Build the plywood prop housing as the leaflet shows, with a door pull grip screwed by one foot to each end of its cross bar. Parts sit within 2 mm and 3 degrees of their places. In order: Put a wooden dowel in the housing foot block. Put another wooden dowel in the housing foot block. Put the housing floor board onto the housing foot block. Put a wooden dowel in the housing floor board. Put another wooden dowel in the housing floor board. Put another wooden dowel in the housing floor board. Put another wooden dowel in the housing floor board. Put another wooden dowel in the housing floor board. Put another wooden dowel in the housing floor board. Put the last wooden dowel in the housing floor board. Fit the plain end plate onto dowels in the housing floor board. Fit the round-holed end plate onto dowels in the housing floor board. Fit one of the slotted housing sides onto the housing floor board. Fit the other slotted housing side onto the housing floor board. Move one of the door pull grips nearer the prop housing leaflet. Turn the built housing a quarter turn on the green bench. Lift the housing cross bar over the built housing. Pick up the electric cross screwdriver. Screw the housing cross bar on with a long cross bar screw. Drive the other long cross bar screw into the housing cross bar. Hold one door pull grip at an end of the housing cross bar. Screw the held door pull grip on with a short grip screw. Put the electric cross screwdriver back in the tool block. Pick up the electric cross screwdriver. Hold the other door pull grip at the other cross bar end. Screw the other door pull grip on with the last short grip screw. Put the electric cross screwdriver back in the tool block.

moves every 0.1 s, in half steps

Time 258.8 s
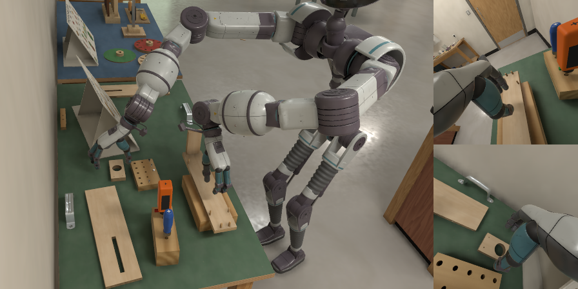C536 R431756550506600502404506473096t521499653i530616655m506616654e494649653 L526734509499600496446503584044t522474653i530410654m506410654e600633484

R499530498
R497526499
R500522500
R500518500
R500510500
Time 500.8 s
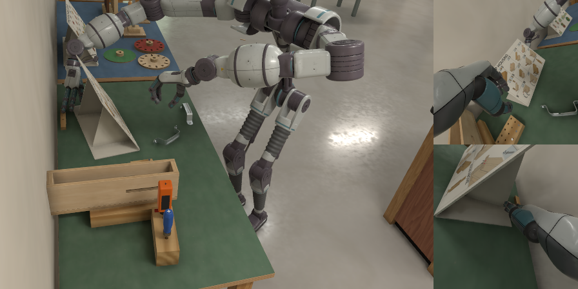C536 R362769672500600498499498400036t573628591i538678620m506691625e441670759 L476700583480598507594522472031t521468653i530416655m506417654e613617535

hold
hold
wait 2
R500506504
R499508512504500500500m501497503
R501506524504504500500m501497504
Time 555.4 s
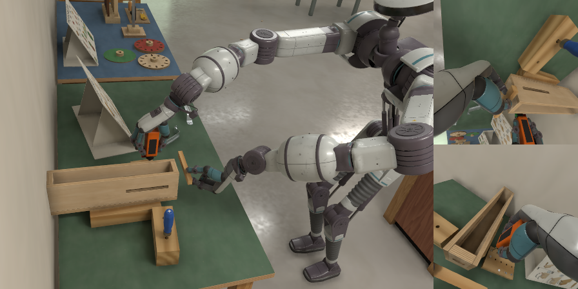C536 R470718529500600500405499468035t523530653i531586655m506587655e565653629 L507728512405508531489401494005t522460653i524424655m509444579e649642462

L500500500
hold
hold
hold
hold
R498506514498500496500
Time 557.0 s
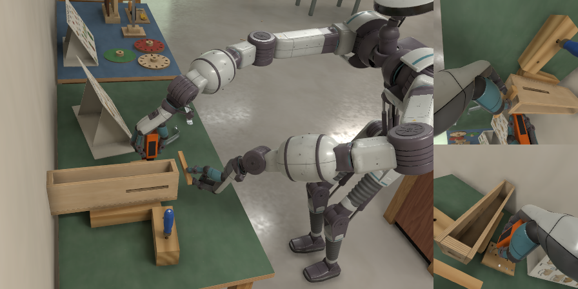C536 R469724534504600499405503468035t523530653i531586655m506587655e564657633 L507728512405508531489401494005t522460653i524424655m509444579e649642462

R500498500
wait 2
R500498500
R502502499
R502506499
R503508501
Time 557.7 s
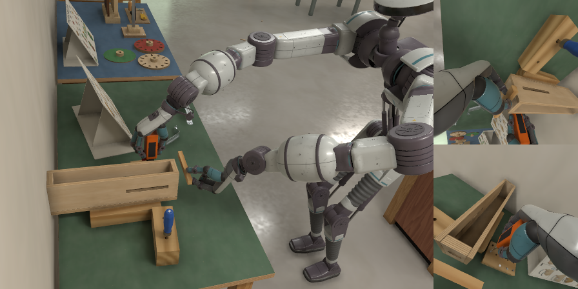C536 R469725533504600499405503468035t523530653i531586655m506587655e565657632 L507728512405508531489401494005t522460653i524424655m509444579e649642462

R501508502
R501508502
R500508500
R500498500
hold
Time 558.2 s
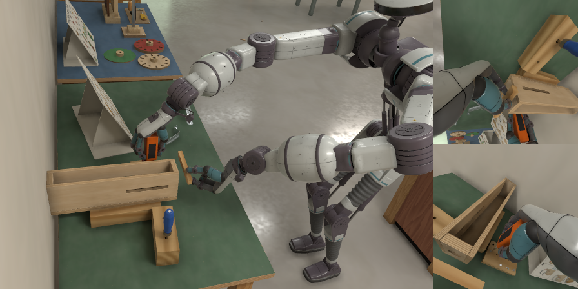C536 R469726533504600499405503468035t523530653i531586655m506587655e565658632 L507728512405508531489401494005t522460653i524424655m509444579e649642462

hold
hold
hold
hold
R500498500
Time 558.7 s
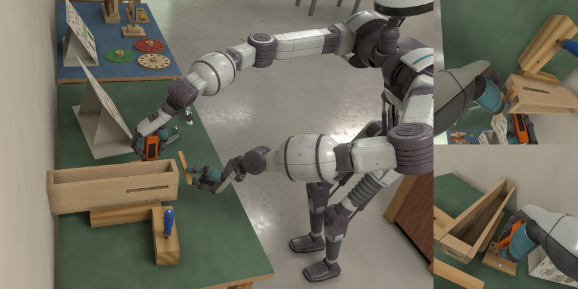C536 R469726533504600499405503468035t523530653i531586655m506587655e565658632 L507728512405508531489401494005t522460653i524424655m509444579e649642462

R500502500
R502506499 Lt502479493
R503506501
hold
hold
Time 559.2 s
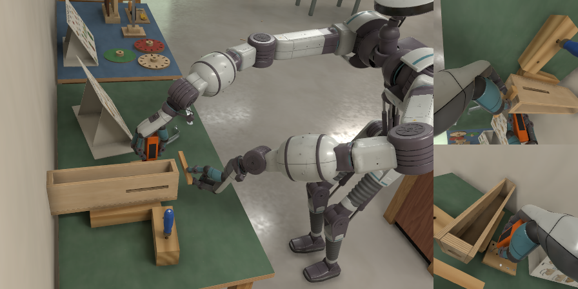C536 R470727534504600498405503468035t523530653i531586655m506587655e565658632 L507728512405508531489401494005t522460653i524424655m509444579e649642462

hold
hold
hold
R500502500
R498496501
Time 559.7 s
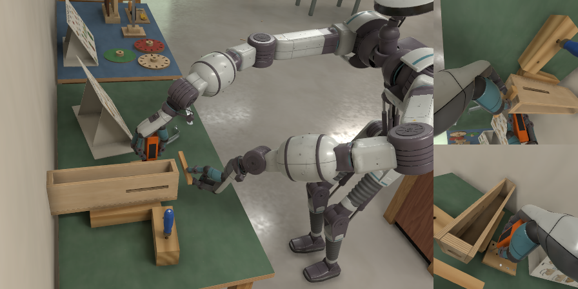C536 R469727534504600498405503468035t523530653i531586655m506587655e565658632 L507728512405508531489401494005t522460653i524424655m509444579e649642462

R498484501
R498460501
R500440500t502537487
R500444500
R500460500
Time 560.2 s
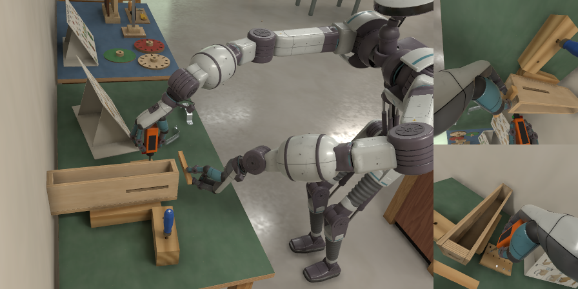C536 R469717534504600499405503468035t522530653i531586655m506587655e564654634 L507728512405508531490401494005t522460653i524424655m509444579e649642462

R500480500
hold
hold
hold
R503476501501496506500 L492498497
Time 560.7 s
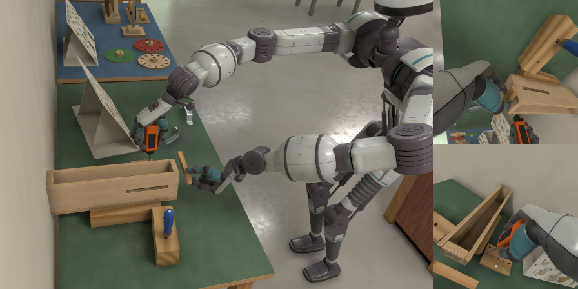C536 R469716534504600499405503468035t522530653i531586655m506587655e564653634 L507728512405508531489401494005t522460653i524424655m509444579e649642462

R507454501502492513500e489472536 L484498494498500501500e492508506
R514428506501486521500e482454564 L481498493e493516503
R525416510502482528500e481448580 L487500495498500501500e496518502
R538406515504480531500e482444588 L492498497e499510503
R548408517505480533500e489446587 L495496498
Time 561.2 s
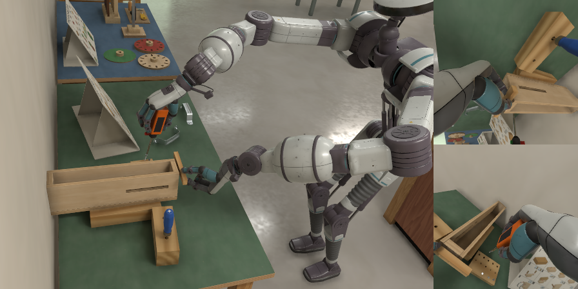C536 R474696536480598500413483455035t522530653i531586655m506587655e560642650 L503728511405508531490401496005t522460653i524424655m509444579e647645463

R558414519505480533500e492448581 L499500498
R562424519505480533500e497452577
R569434518505482533500
R574448520505482533500
R579462517505482533500e503482561
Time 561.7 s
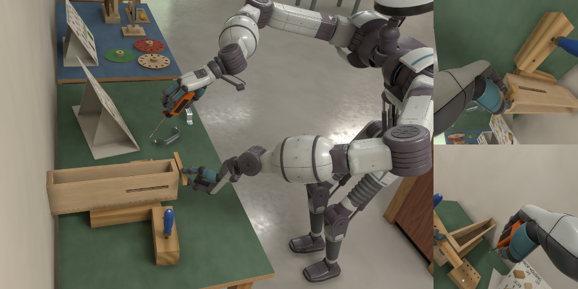C536 R490679541451587498431459440035t522530653i531586655m506587655e559632670 L503728511405508531490401496005t522460653i524424655m509444579e647645463

R581472517507484532500e504486554
R585484515507484532500e503494543
R584496513508484534500e502504537
R583510511508484534500e501512530
R584520508508484534500e501518520
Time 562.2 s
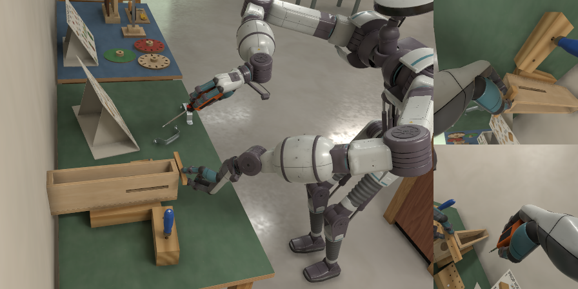C536 R510676545427568492456445429035t522530653i531586655m506587655e560632682 L503728511405508531490401496005t522460653i524424655m509444579e647645463

R583534507508486534500e498528514
R582542505507486537500t504537487e497536504
R580556501508486536500e496544495
R578564496508486536500e495548485
R574578493508486536500e496556473
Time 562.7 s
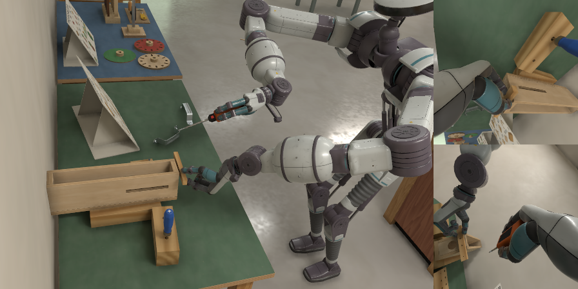C536 R531688545411542484485439422035t522530653i531586655m506587655e559641683 L503728511405508531490401496005t522460653i524424655m509444579e647645463

R570588489508486536500e497560466
R566596486509486533500e499566456
R560602482509488533500e501570451
R555606480508490531500e503572445
R545602478508490530500e506568444
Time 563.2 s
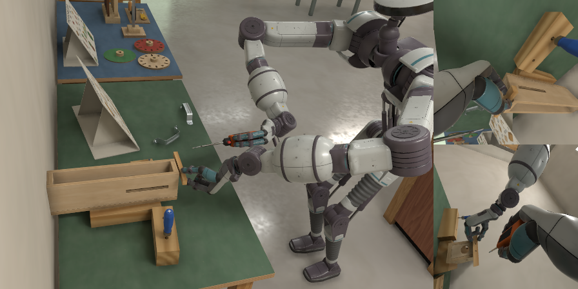C536 R545709541404517476510444418035t522530653i531586655m506587655e559658672 L503728511405508531490401496005t522460653i524424655m509444579e647645463

R533600477508490525500e509564449
R516584477507492519500e514568469
R486550480505496511500e512556497
R464522486
R460500490
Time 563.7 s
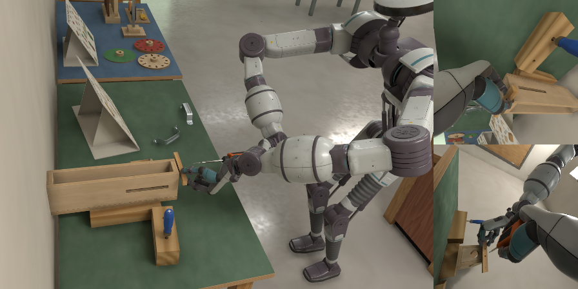C536 R545726535404504472522450416035t522530653i531586655m506587655e561673666 L503728511405508531490401496005t522460653i524424655m509444579e647645463

R471496494 Lt504479493i503520493
R484498494
R492498497
R497498499
R498498501
hold
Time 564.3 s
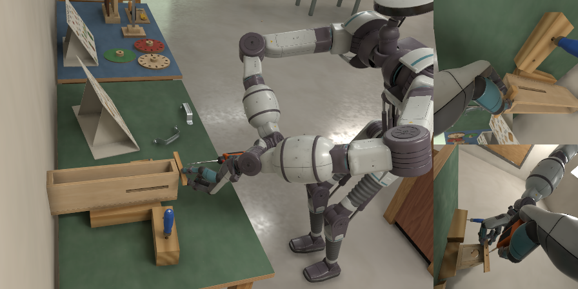C536 R542726534404504472522450416035t522530653i531586655m506587655e561673666 L503728511405508531490401496005t522460653i524424655m509444579e647645463

hold
hold
R493500499 L499496498497500499500
R487502500500502500500 L496492495496498497500
R482502500e500496496 L493492495
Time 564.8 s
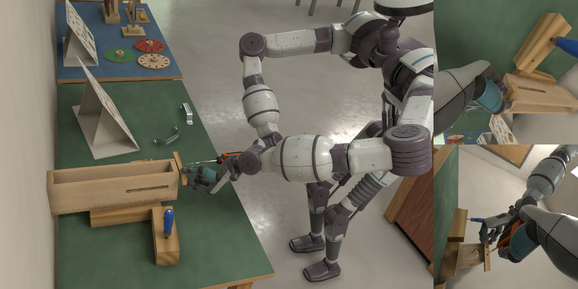C536 R540726534404504472522450416035t522530653i531586655m506587655e561673666 L502728510405509530489401497005t522460653i524424655m509444579e647644463

R484502499501502497500 L492498497
hold
hold
hold
hold
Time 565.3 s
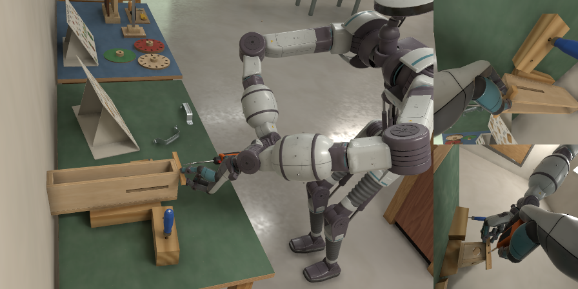C536 R538727534404505473521450416035t522530653i531586655m506587655e561672665 L502727510405510530489401497005t522460653i524424655m509444579e646644463

hold
R496498497
R491498495
R488500494
R491500495
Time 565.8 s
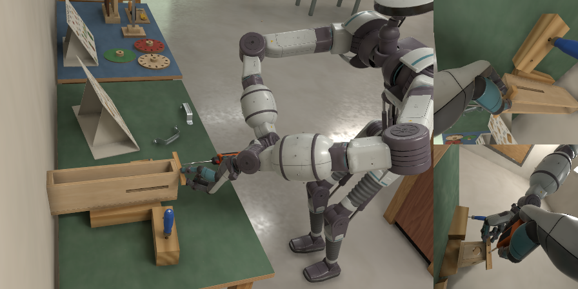C536 R537727533404505473521450416035t522530653i531586655m506587655e561672665 L502727510405510530489401497005t522460653i524424655m509444579e646644463

R492500497
R490498498
R489500496
R489500496
R489500496e499494494
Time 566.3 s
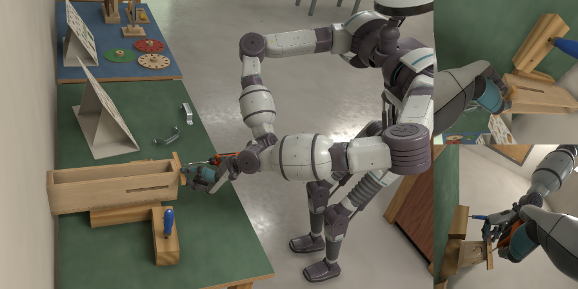C536 R534727532404505473521450416035t522530653i531586655m506587655e561672665 L502727510405510530489401497005t522460653i524424655m509444579e646644463

R490498498
R490498498
R490500498
R488498497
R489498496
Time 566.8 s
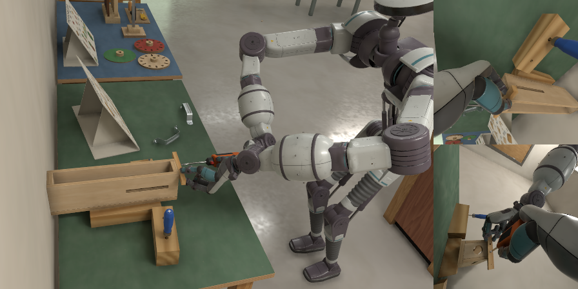C536 R531727531404505473521450416035t522530653i531586655m506587654e561672664 L502727510405510530489401497005t522460653i524424655m509444579e646644463

R489498496
R500498500 L500500500
hold
hold
hold
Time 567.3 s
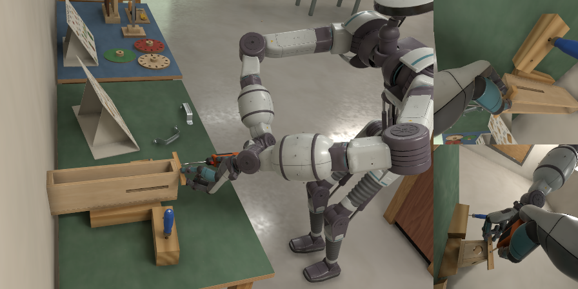C536 R532727531404505473521450416035t522530653i531586655m506587654e561672664 L502727510405510530489401497005t522460653i524424655m509444579e646644463

hold
hold
R488500499
R481502498
R482502500
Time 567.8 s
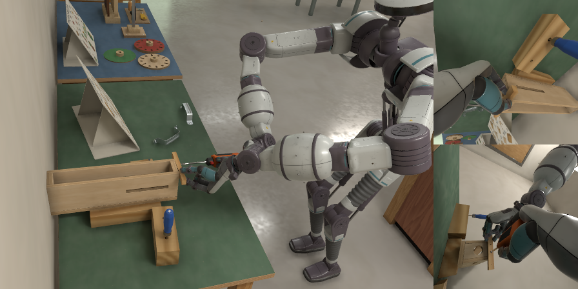C536 R531727531404505473521450416035t522530653i531586655m506586654e561672664 L502727510405510530489401497005t522460653i524424655m509444579e646644463

R482500500
hold
R482500500
R482500500500502500500
hold
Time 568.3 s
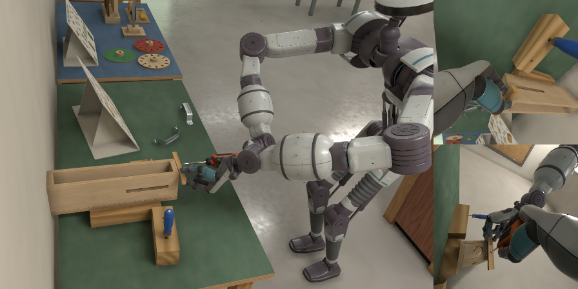C536 R531727531404505473522450416035t522530653i531586655m506587654e561672664 L502727510405510530489401497005t522460653i524424655m509444579e646644463

R481500498
hold
hold
hold
hold
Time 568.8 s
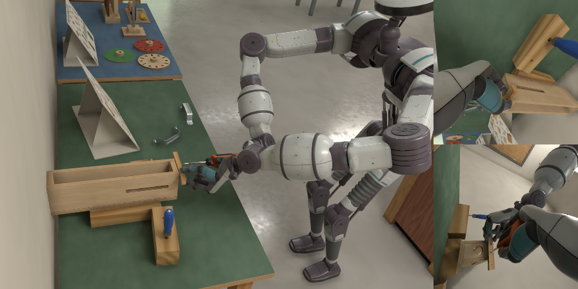C536 R531727531404505473521450416035t522530653i531586655m506587654e561672664 L502727510405510530489401497005t523460653i524424655m509444579e646644463

R480498501
hold
R485498501
R494498501
R501498502e498496496
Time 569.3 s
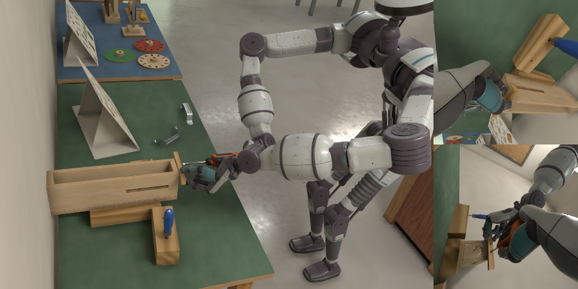C536 R531727531404505473521450416035t522530653i531586655m506587654e561672665 L502727510405510530489401497005t523460653i524424655m509444579e646644463

R501498502
R500498500
hold
hold
hold
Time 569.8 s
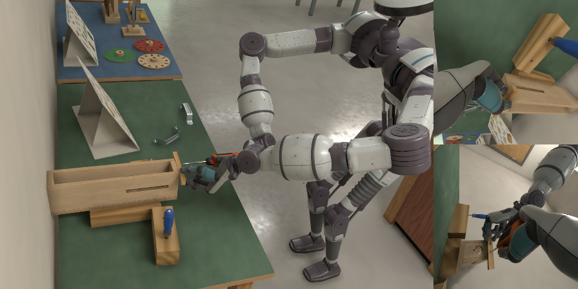C536 R531727532404505473521450416035t523530653i531586655m506586654e561672664 L502727510405510530489401497005t522460653i524424655m509444579e646644463

hold
R500500500
R498500501
R489502501
R482502500
R482502500
R482500500
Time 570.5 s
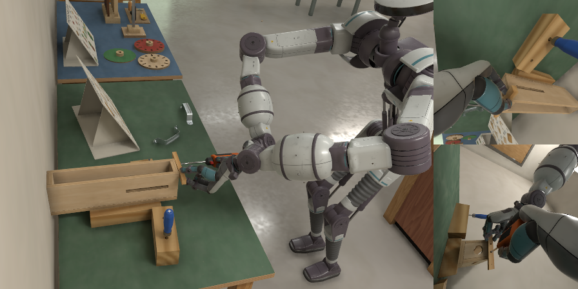C536 R531727532404505473521450416035t522530653i531586655m506587654e561672664 L502727510405510530489401497005t522460653i524424655m509444579e646644463

hold
hold
R483500497
hold
hold
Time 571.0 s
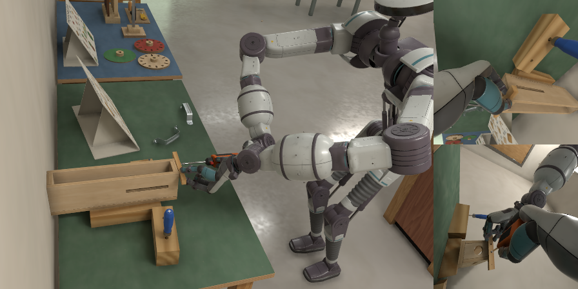C536 R531727531404505472522450416035t522530653i531585655m506587654e561672664 L502727510405510530489401497005t522460653i524424655m509444579e646644463

hold
hold
hold
hold
hold
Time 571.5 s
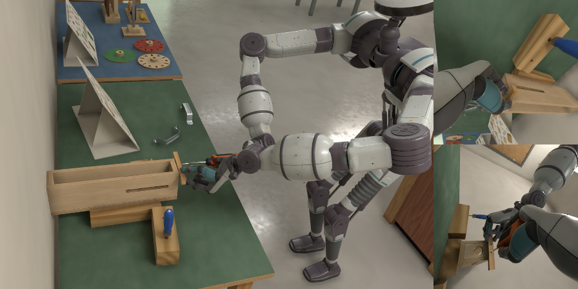C536 R531727531404505472522450416035t522530653i531585655m506587654e561672664 L502727510405510530489401497005t522460653i524424655m509444579e646644463

hold
hold
hold
R492498502
R501498502
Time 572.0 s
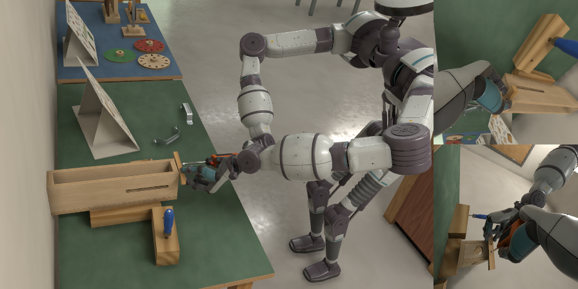C536 R531727531404505472522450416035t522530653i531585655m506587654e561672665 L502727510405510530489401497005t522460653i524424655m509444579e646644463

R501498502
hold
hold
R500498500
hold
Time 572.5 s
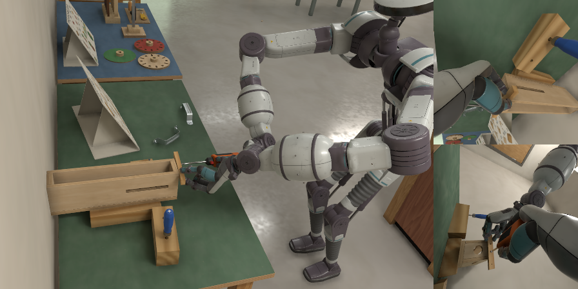C536 R531727532404505473521450416035t523530653i531585655m506587654e561673665 L502727510405510530489401497005t522460653i524424655m509444579e646644463

hold
R504498500e500496496
R509498500e499496494
L500500500500494500500
L498502501500490500500
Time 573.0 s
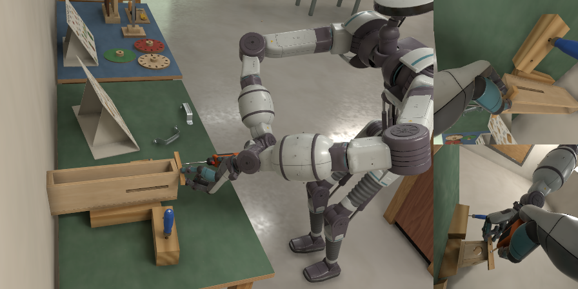C536 R533727532404505473521450416035t523530653i531585655m506586654e561672664 L502728510405510529489401497005t522460653i524424655m509444579e646645463

R500498500 L497500504500488500500e496508502
Rt502537487i499473491 L498498501500490500500
L498498501
hold
hold
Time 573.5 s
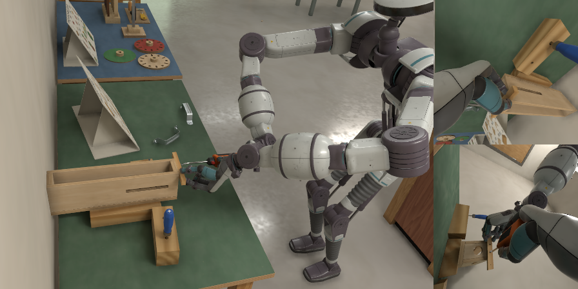C536 R533727532404505473521450416035t522530653i531585655m506587654e561672664 L502728510403510523489401496005t522460653i524424655m509444579e646646463

L496498500
L496498502
L496498502
L496498502
hold
